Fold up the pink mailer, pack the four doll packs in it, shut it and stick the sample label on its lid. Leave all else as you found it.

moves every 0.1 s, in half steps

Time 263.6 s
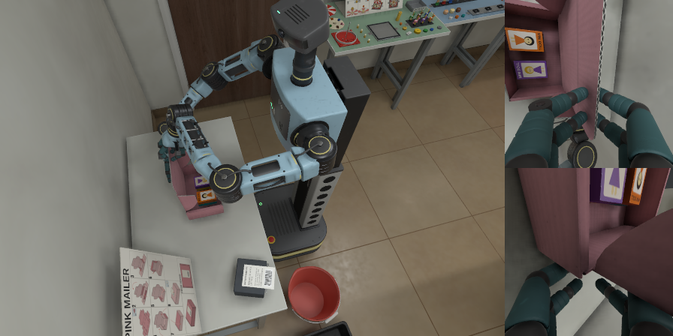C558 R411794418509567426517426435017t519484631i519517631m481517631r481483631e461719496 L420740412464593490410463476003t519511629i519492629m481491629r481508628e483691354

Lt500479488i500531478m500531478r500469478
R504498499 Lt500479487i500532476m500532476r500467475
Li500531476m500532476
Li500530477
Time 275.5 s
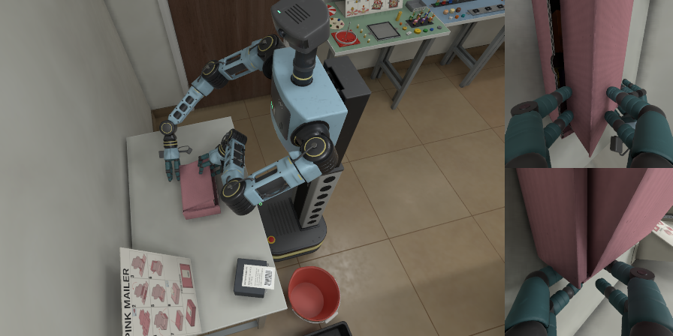C558 R411794419507567426515426435017t518484631i519517631m481517631r481483631e461719499 L449779420439578487424438483043t519530631i519471631m481471631r481530631e489713355

L512504498500502494500t500502500i500498500m500499500r500501500
L513502500503502485500i500497500r500501500
Rt501499501 L513500500506500476500t500504500i500494500m500496500r500504500
L511500501505500472500t500503500i500494500m500495500
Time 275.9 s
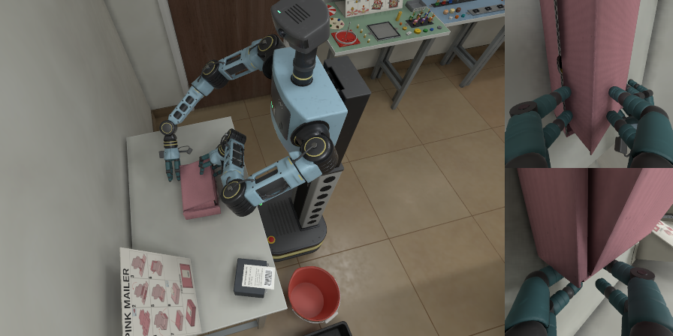C558 R411794419507567426515426435017t518484631i519517631m481517631r481483631e461719499 L451780420444582488420442484047t519533631i519470631m481470631r481533631e490713353

L511502501505500472500t500505500i500490500m500492500r500505500
L511504501506500474500t499504500i500493500m500492500
L511506501505500478500t499506500i500495500m500494500r500505500
Rt500501500 L514510501504500481500i500498500r500504500
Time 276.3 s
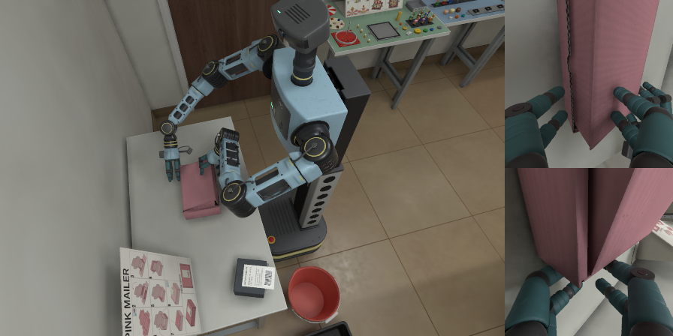C558 R411794419507567426515426435019t519483632i519517631m481517631r481483631e461719499 L453780420458590491411457482061t519539631i519462631m481463631r481539631e490712352

L514516501504500486500t500505500i500498500m500497500r500505500
Rt499501499 L514522501502500490500i500498500
L513530502t500502500m500498500r500502500
L510536502500500497500
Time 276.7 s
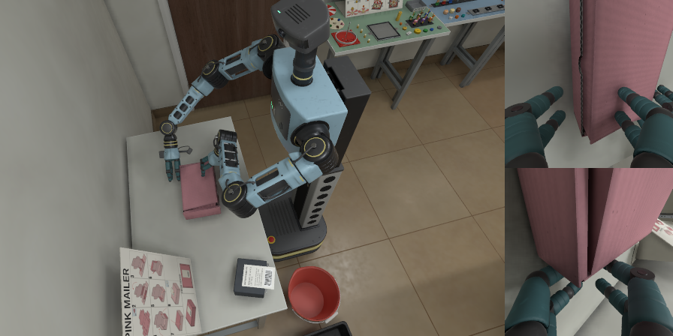C558 R411794419507567426515426435017t518484631i519517631m481517631r481483631e461719499 L455784421466594493408465481069t518545631i519459631m481459631r481545631e491714352

L508532501i500501500m500501500
L506520498t500494501i500507500m500507500r500491501
L504494499t500488500i500515499m500515499r500483500
L502454499t500484499i500520497m500520497r500476498
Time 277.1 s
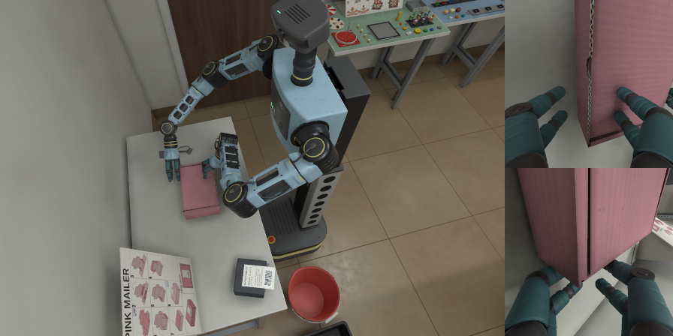C558 R411794419507567426515426435017t518484631i519517631m481517631r481483631e461719499 L456788421466594493408466481060t518541631i519465631m481465631r481540631e491716353

L502438499t500490499i500511499m500511499r500484498
L502454499t500507500i500487501m500487501r500510500
hold
Li500485501m500485501
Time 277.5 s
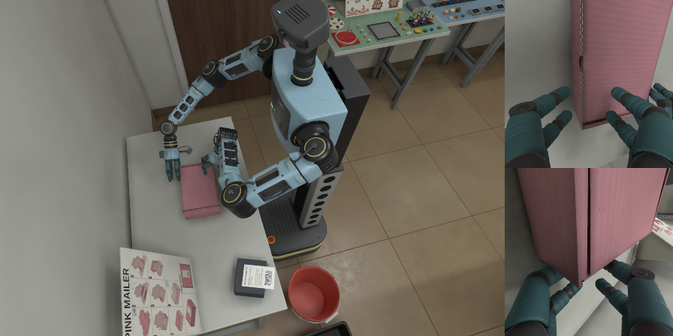C558 R411794419507567426515426435017t518484631i519517631m481517631r481483631e461719499 L456780421467594493408466481057t518539631i519465631m481465631r481535631e490712351

hold
hold
Lr500501500
R503496500501498502500t500504500i500495500m500495500r500504500 L503496497t500495500i500505500m500504500r500495500
R496488508504490505500 L503472482499504508500t500488500i500512500m500512500r500488500
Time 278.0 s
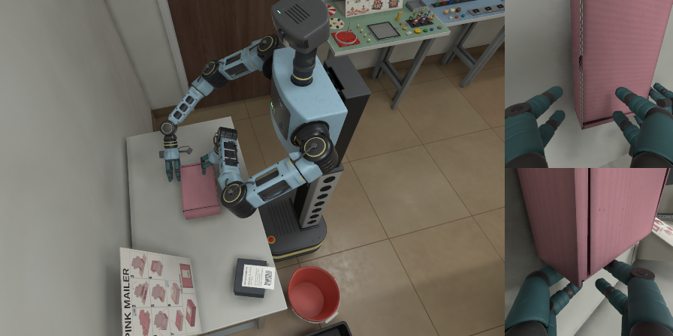C558 R411794419507567426515426435016t518484631i519516631m481516631r481484631e461719499 L456780421467594493408466481065t518541631i519459631m481459631r481541631e490712351

R489476517508480509500t500504500i500495500m500495500r500505500 L504444458500506518500t500488500i500512500r500488500
R484470521512470514500t500504500i500496500m500496500r500505500 L502440425499510524500t500488500i500512500m500512500r500488500
R486472520514466517500t500506498i500490496m500490496r500510496 L503454401498510525500t500489500i500512500m500512500r500488500
R491472518515464518500t500502500i500498500m500498500r500502500 L502470385498510525500t500494499i500511498m500511498r500490498
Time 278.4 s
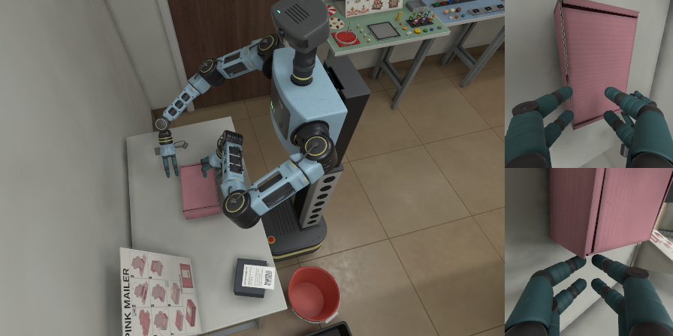C558 R409790422512571430528430434006t518489631i519511631m481511631r481489631e459715497 L456772412456590494411456485040t518528631i519472631m481471631r481529631e494707339

R496472517515462518500t501506498i500489496m500490496r500510496 L503476380498510525500t500497500i500503500m500504500r500497500
R500470516515462518500t500499502i500503502m500503502r500498502 L503478380498510525500t500493498i500510497m500511497r500490497
R503470516515462518500t500498501m500503501 L501478381498510525500t500483494i500524490m500525490r500475490e597458405
R507472518515462518500t500498501 L503478382498510525500t500497500i500505499m500505499r500495499e609458415
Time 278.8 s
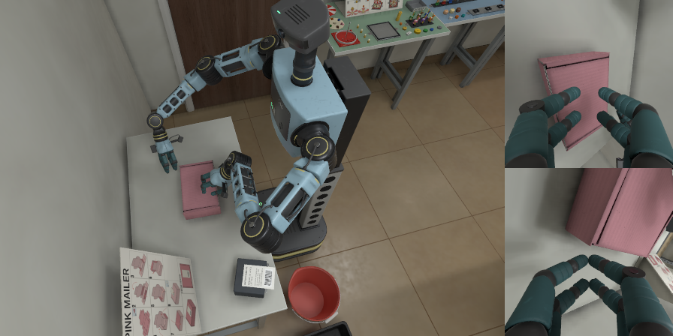C558 R408785425519580443554443438001t518491631i519508631m481508631r481492631e456710496 L455767388441580498420441492014t518516629i519486628m481486629r481515628e509700319

R509472516515462518500 L503480382498510525500t500505503i500493503m500493503r500506503
R511470517515462518500r500499500 L501480381498510525500t500509504m500486505
R511472517515464518500 L501480381496510527500
R511470517515464518500e488466505 L501478381498510528500
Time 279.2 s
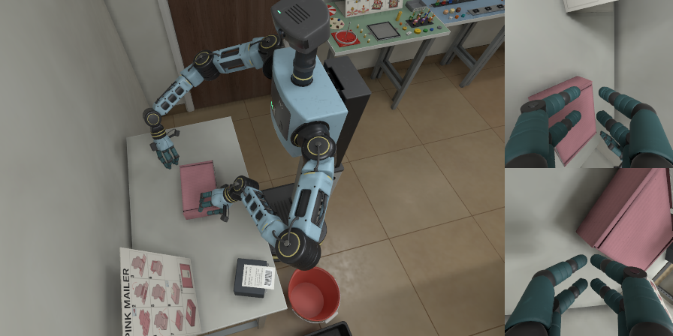C558 R410780429521587456574456449004t518490631i519510631m481510631r481491631e455705497 L455763366428570501430429497024t518520631i519481631m481481631r481519631e532693307

R511472517515462518500e490464503 L501478381499510527500
R513472515514462517500 L500478382499510527500
R514472514514462517500 L500478382498510525500
R516472516514462517500 L500478382496510527500
